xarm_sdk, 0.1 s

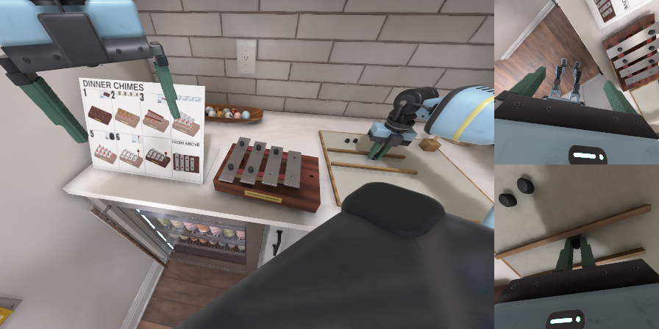R 319 -682 29, 0 0 -100, -71 -70 0, 15. L 432 -6 318, 0 0 -100, 0 -100 0, 110. Base. Camera 166 -41 438, 61 -36 -71, -51 -86 0
right.set_servo_cartesian([318.6, -682.5, 28.9, 179.9, 0.0, -45.5])
right.set_gripper_position(117)
left.set_servo_cartesian([432.5, -5.5, 318.3, 179.9, 0.0, 0.1])
left.set_gripper_position(850)
base.move(0.0, 0.0, 0.0)

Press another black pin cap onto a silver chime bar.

right.set_servo_cartesian([319.3, -678.8, 57.3, 180.0, -0.1, -45.5])
right.set_gripper_position(63)
left.set_servo_cartesian([432.4, -5.5, 318.4, 179.9, 0.0, 0.1])
base.move(0.2, 0.0, 0.0)
